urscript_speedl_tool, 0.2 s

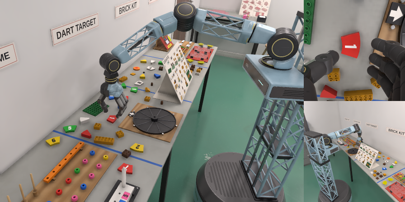R -165 763 1105, 3 100 -1, 97 -3 -24, 57, tips 0 -41 176, 30 39 178, 0 39 178, -30 39 178. Base. Camera 826, 3 53 85, 100 -6 0

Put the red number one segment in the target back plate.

speedl(in_tool([-0.010, -0.018, 0.021, 0.00, 0.00, 0.00]), a=5)
rq_move(161)
set_thumb([0.000, 0.000, 0.000])
set_index([0.000, 0.000, 0.000])
set_middle([0.000, 0.000, 0.000])
set_ring([0.000, 0.000, 0.000])
set_base([0.000, 0.000, 0.00])
